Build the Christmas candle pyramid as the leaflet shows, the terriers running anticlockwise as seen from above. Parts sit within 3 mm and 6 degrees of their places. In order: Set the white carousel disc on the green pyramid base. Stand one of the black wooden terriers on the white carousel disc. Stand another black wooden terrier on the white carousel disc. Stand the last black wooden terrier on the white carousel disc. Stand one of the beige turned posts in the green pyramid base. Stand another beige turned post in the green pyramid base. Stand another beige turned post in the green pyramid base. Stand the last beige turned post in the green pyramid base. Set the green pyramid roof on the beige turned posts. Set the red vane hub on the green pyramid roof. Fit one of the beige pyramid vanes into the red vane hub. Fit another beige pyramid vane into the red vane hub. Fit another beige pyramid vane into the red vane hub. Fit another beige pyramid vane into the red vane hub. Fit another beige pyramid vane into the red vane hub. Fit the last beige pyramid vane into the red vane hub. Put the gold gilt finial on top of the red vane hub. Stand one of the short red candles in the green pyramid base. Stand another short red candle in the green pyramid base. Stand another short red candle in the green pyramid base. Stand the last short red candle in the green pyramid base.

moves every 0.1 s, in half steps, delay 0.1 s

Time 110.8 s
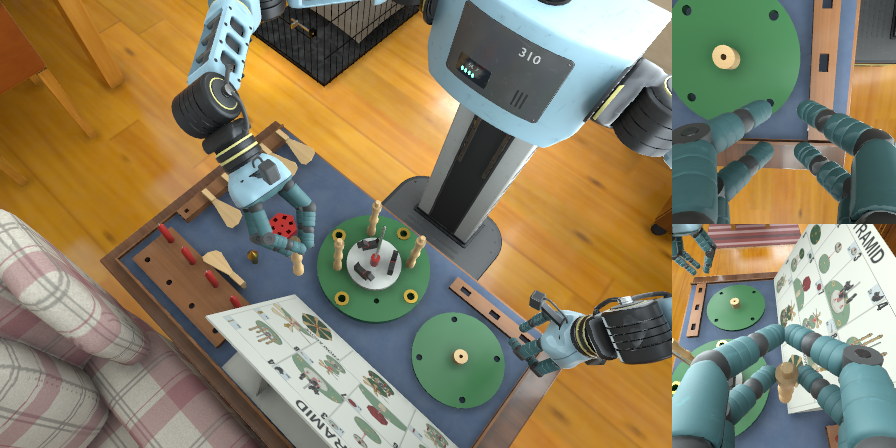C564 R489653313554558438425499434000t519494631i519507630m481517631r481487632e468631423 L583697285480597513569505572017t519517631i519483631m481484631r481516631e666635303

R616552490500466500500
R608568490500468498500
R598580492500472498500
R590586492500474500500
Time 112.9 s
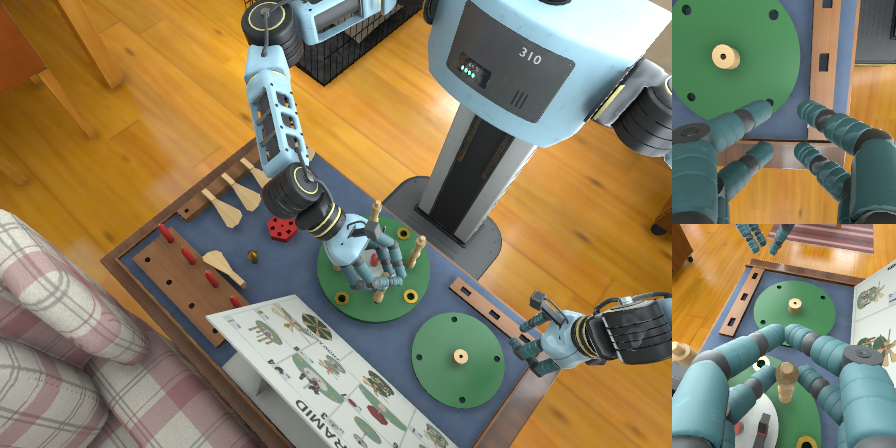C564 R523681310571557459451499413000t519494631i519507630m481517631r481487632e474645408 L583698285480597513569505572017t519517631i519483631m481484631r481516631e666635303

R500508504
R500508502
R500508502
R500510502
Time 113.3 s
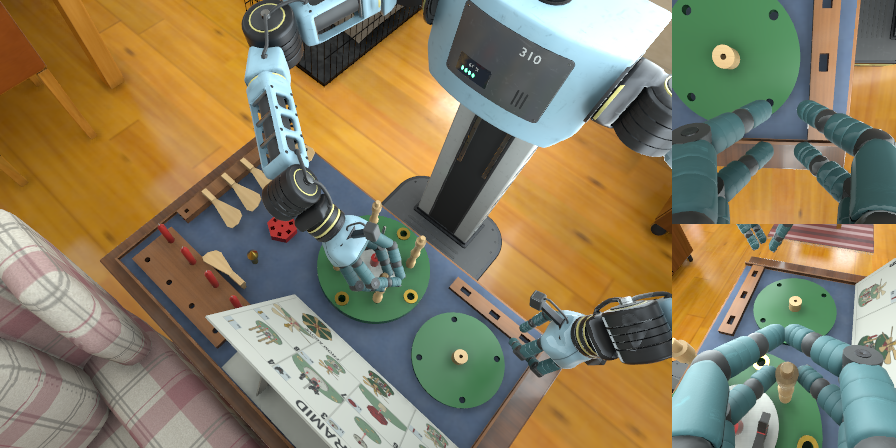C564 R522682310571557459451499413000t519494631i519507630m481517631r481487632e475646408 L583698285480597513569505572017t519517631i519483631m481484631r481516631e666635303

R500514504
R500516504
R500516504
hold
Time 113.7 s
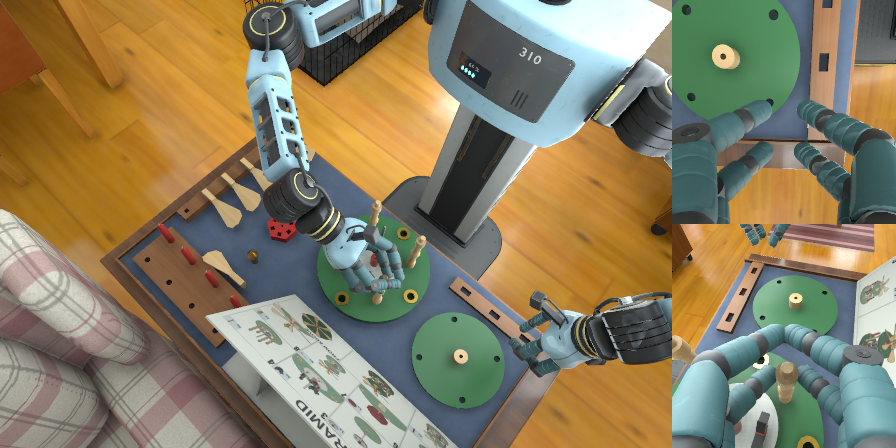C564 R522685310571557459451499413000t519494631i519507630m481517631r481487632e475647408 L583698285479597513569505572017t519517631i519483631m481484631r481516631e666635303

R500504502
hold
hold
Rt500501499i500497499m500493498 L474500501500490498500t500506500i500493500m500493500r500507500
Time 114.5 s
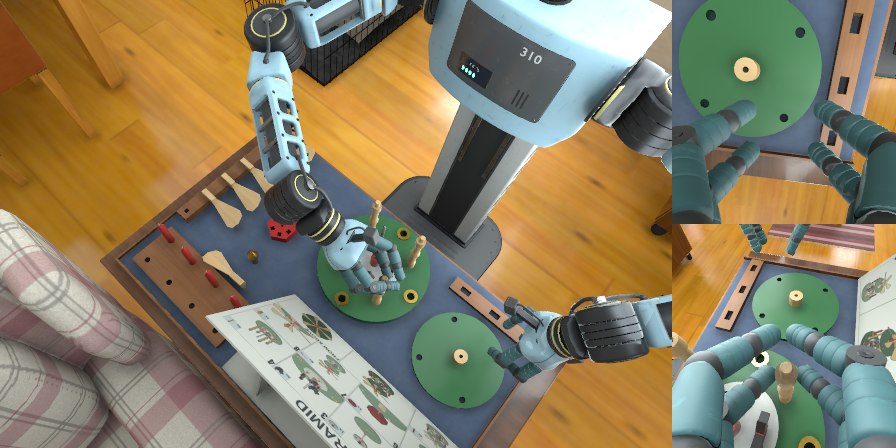C564 R522686310571557459451499413007t519488631i519511630m481517631r481485631e475648408 L572699284481598511557502582043t519530631i519471631m481471631r481529631e658634298

R484460514502502500500e490478512 L396540500498446492500
R471442533508508502500 L426550503498462496500
R455434553514516504500 L460552505
R441434573522526506500 L486538504
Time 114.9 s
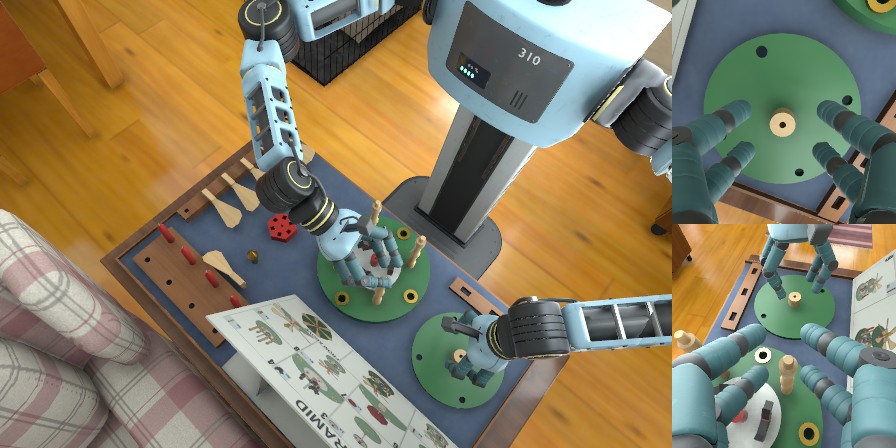C564 R519679313570559459449501414024t519480631i519520631m481521631r481479632e473644411 L556707283484599506531499595046t519531631i519469631m481469631r481531631e639632289

R436440585528534505500
R432446593530542505500
R428450595532546505500
R428452597532550505500
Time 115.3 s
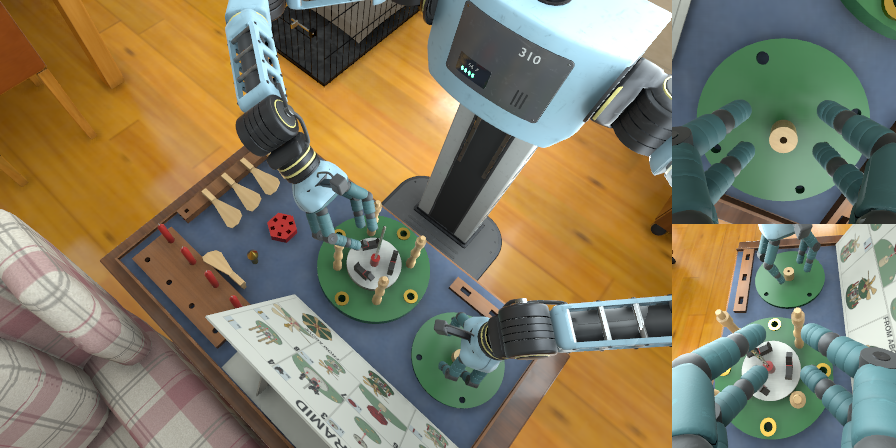C564 R507669327558568455431511428024t519480631i519520631m481521631r481479632e468634426 L555711284483598505530500595046t519531631i519469631m481469631r481531631e637634288

R426456597532552505500e504450596
R426464599530556505500
R426474601528558505500
R426484601526560505500
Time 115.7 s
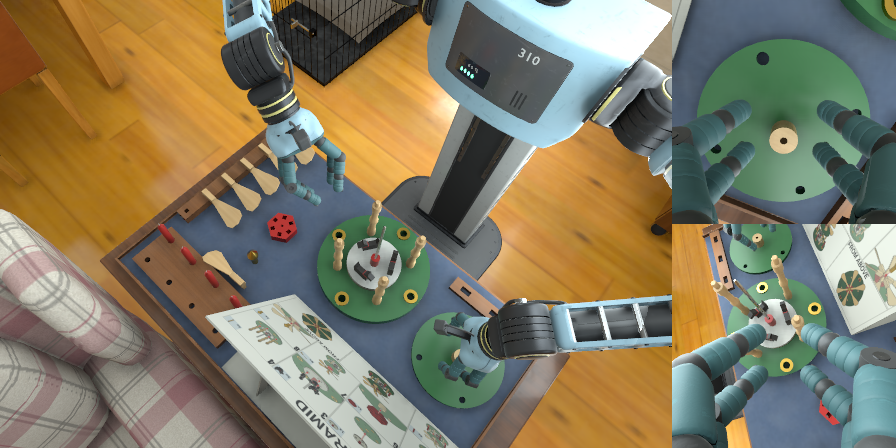C564 R493662344540578452412519457024t519480631i519520631m481521631r481479632e468626444 L555711284483598505530500595046t519531631i519469631m481469631r481531631e637634288

R424496602524560506500
R422504602520560506500
R422512602516558506500
R424514602514554506500
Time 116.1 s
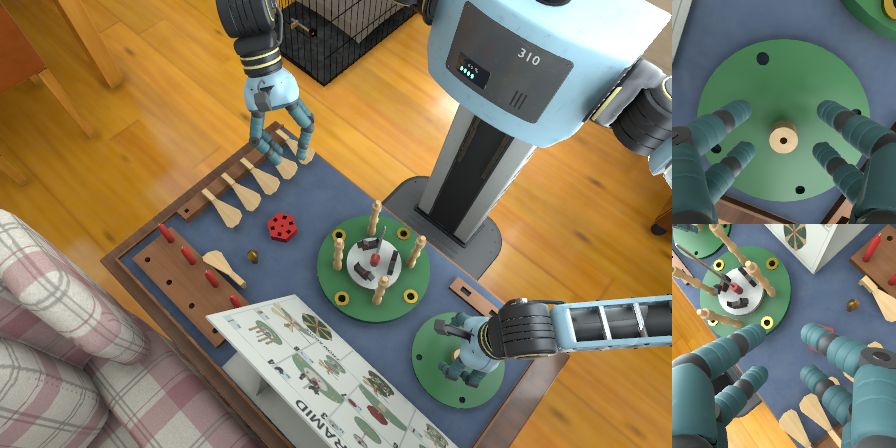C564 R479661361520585452402519494024t519480631i519520631m481521631r481479632e472626462 L555711284483598505530500595046t519531631i519469631m481469631r481531631e637634288

R426516599510550506500
R432516591508542506500
R442516577506532504500
R463512551504520502500
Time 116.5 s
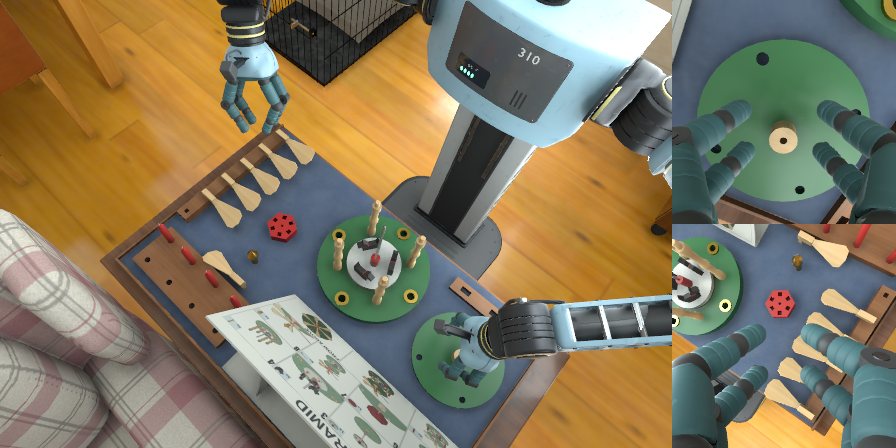C564 R466664378503588453404516523024t519479631i519520631m481521631r481479632e479631476 L555710284483598505530500595046t519531631i519469631m481469631r481531631e637634288

R482506524
hold
hold
hold
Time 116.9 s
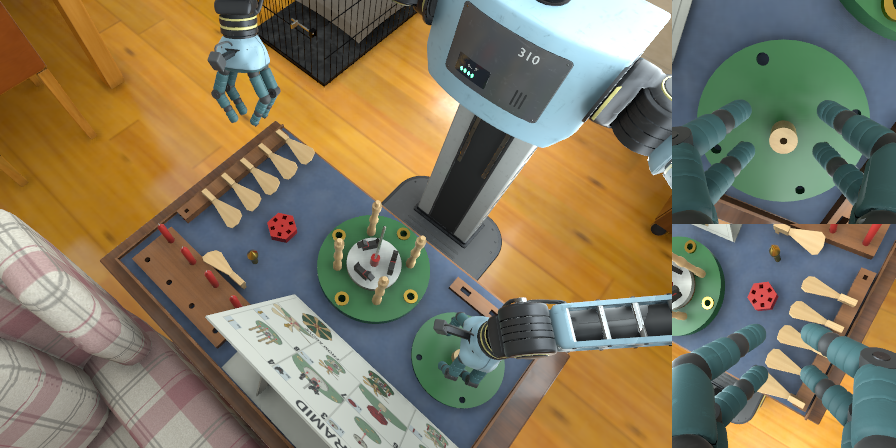C564 R462665383500589454406515530024t519479631i519520631m481521631r481479632e482633480 L555711284483598505530500595046t519531631i519469631m481469631r481531631e637634288

hold
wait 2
R504500500
hold
hold
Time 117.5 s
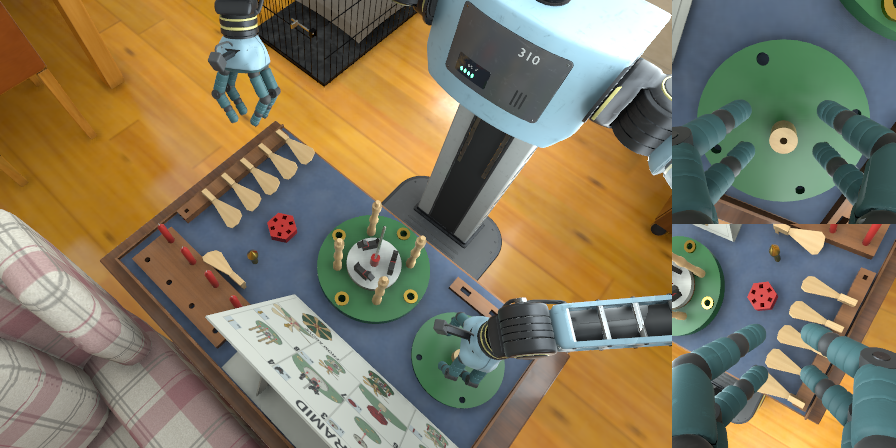C564 R462665382500589454406515530024t519479631i519520631m481521631r481479632e482632480 L555711284483598505530500595046t519531631i519469631m481469631r481531631e637634288

hold
L500514500t500495500i500504500m500505500r500495500
L498528500500498500500
L498534502t500495500i500504500r500495500
L498528502t500495500i500504500m500505500r500495500
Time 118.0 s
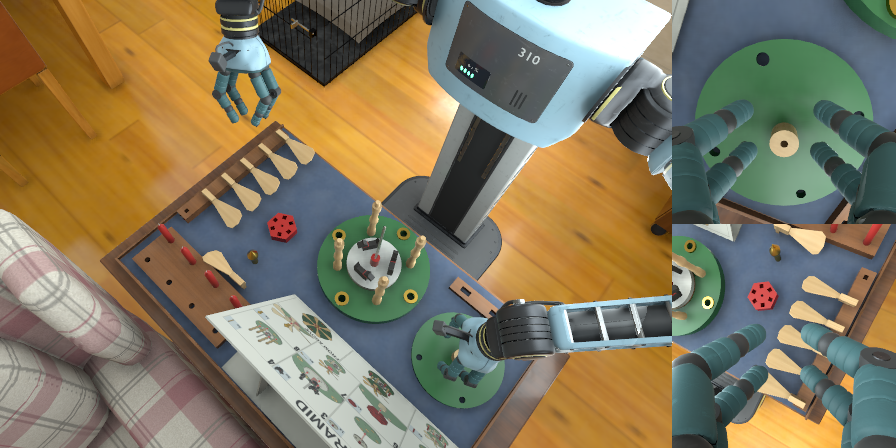C564 R462665382500589454406515530024t519479631i519520631m481521631r481479632e482633480 L554713284483598505530500595041t519528631i519471631m481472631r481528631e636635288

Lt500495500i500504500m500505500r500495500
L502506502t500495500i500504500m500505500r500495500
Lt500495500i500504500m500504500r500495500
Lt500495500i500504500m500504500r500495500
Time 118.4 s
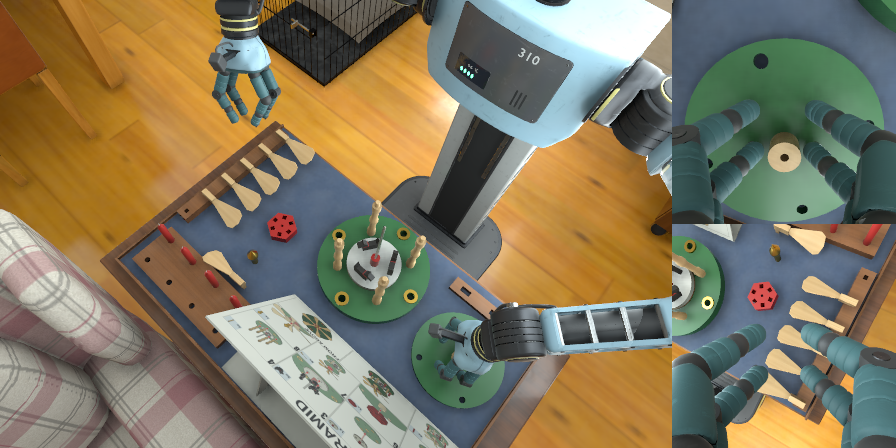C564 R462665382500589454406515530024t519479631i519520631m481521631r481479632e482633480 L554716284483598505529500596030t519522631i519475631m481477631r481523631e635636288

Lt500495500i500504500m500504500r500495500
Lt500495500i500504500m500504500r500495500
Lt500495500i500504500m500504500r500501500
Lt500495500i500504500m500499500r500501500
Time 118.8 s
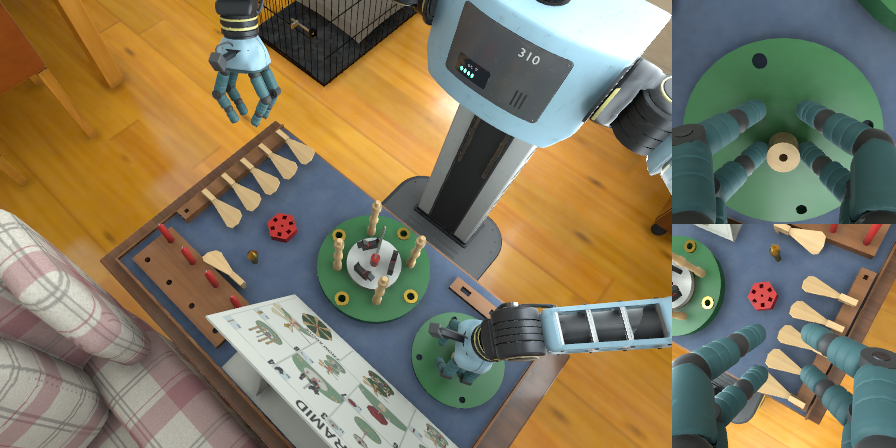C564 R462665382500589454406515530024t519479631i519520631m481521631r481479632e482633480 L554716284483598505529500596019t519516631i519480631m481481631r481519631e635636288

L502500500t500495500i500504500m500499500
Lt500495500i500504500
Lt500495500i500504500
Lt500495500i500504501
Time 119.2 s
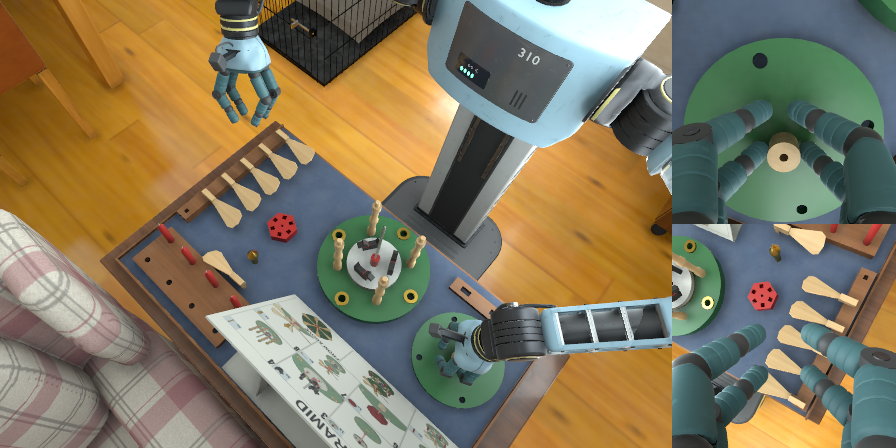C564 R462665382500589454406515530024t519479631i519520631m481521631r481479632e482633480 L554717284483598505529500596009t519509631i519484631m481480631r481520631e635636288

Li500504501
Li500505500
Lt500499500i500506500
Li500506500
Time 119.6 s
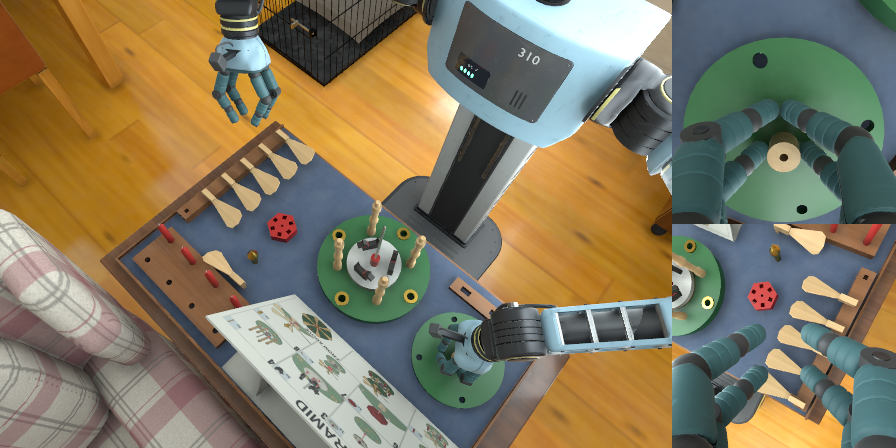C564 R462665382500589454406515530024t519479631i519520631m481521631r481479632e482633480 L554717284483598505529500596000t519505631i519489631m481480631r481520631e635636288

Li500502499m500502499r500498499
Lt500496498i500505497m500506498r500493498
Li500505497
hold
Lm500505499
L502494502
L500472504500496500500
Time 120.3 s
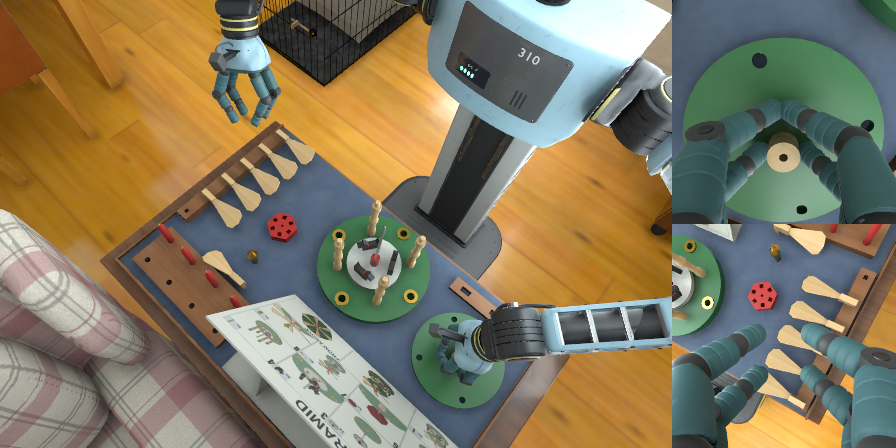C564 R462665382500589454406515530024t519479631i519520631m481521631r481479632e482633480 L554717284483598505529500596000t519504631i519492631m481481631r481518631e635636288

L496446508500490500500
L486416518500474500500
R502498502 L477398530500458500500e496464500
Re498494498 L469390541500444500500i500504498e482458498
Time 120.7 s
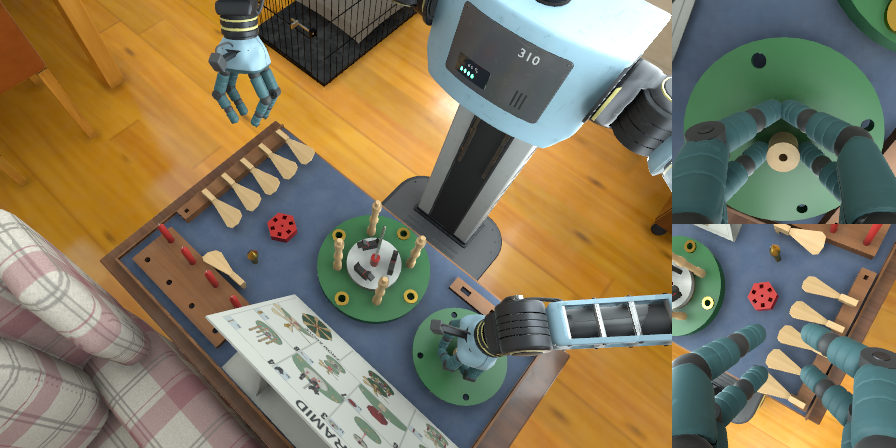C564 R462665382500589454406515530024t519479631i519520631m481521631r481479632e482633480 L553709285483598504523500597000t519504631i519492631m481481631r481518631e636634288

L465388543500434500500
L465388545500428500500t500498499
L465390545500424500500
L465390545502424500500
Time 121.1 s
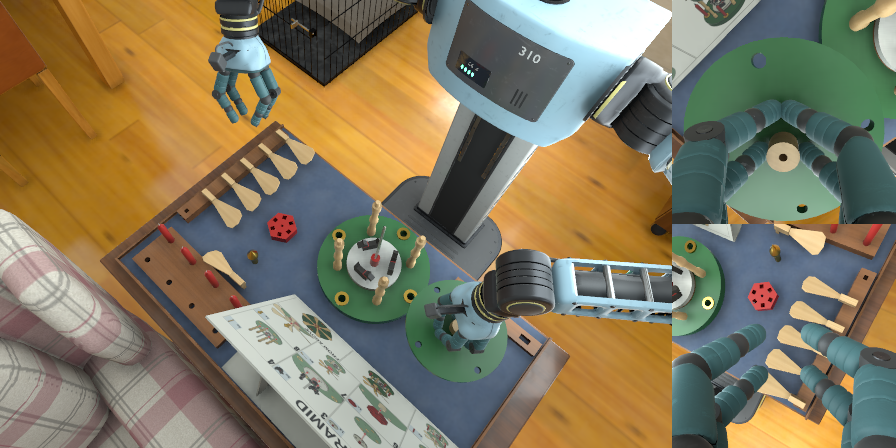C564 R462665382500589454406515530024t519479631i519520631m481521631r481479632e482632480 L547689292483598497486500599000t519504631i519491631m481481631r481518631e633626288

L465394545502422500500
L461398549502422500500e432440509
L455404555500422500500e420434518
L445418567500424500500
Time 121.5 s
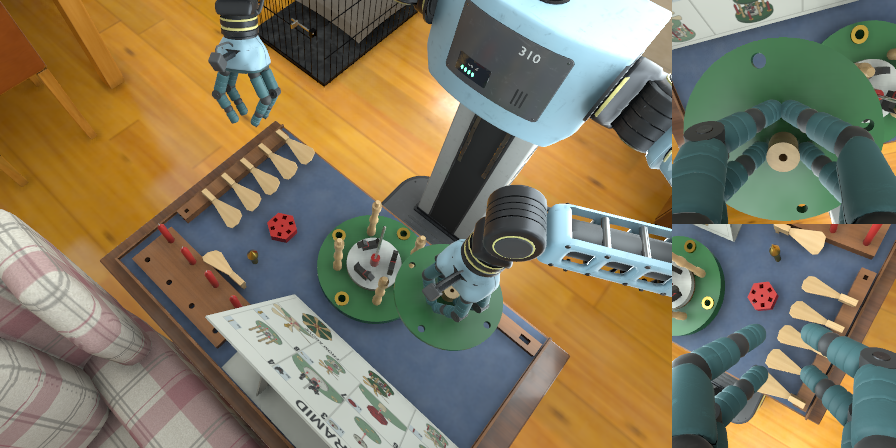C564 R462665382500589454406515530024t519479631i519520631m481521631r481479632e482632480 L541671299486598490442500581000t519504631i519491631m481481631r481518631e623618288

L436436579500426500500
L428462587500430500500i500504498
L426484589500438500500
L438508579500450500500
